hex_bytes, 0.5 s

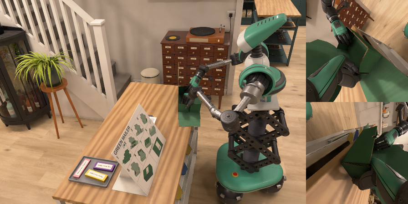R 212 1059 1730, -63 76 15, -16 6 -99, 7, tips 17 38 124, 21 59 125, 4 60 125, -13 60 122, -28 59 109. L 173 1033 1491, -40 92 0, -14 -6 -99, 0, tips 15 -39 124, 20 -50 124, 4 -52 125, -12 -53 121, -27 -53 108. Base. Camera 1884, -4 55 84, 100 6 0

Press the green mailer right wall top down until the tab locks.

7B680877E856B0D79FE2B80977C8218098438147FE83380C7FE811806800812801800800800800800800FFF7FD80B80D8008008008008008008007EF806800800800800800800
